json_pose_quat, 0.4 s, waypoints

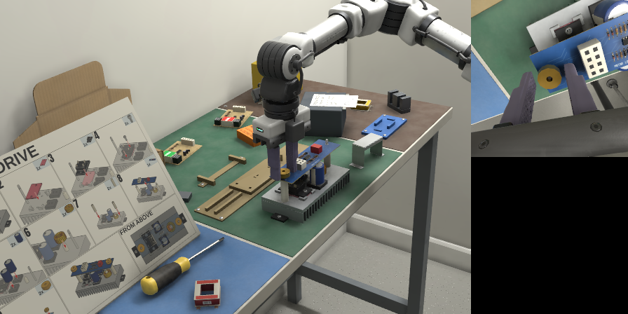R 477 420 103, 0 0 -100, 21 -98 0, 34. Base. Camera -439 995 697, 79 -41 -46, -49 -87 -7
{"arm": {"position": [0.477, 0.420, 0.103], "rotation": [0.000, -0.994, -0.105, -0.001], "gripper": 0.034}, "base": [0.000, 0.000, 0.000]}

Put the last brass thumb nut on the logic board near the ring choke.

{"arm": {"position": [0.483, 0.414, 0.125], "rotation": [0.001, -0.994, -0.105, -0.007]}}
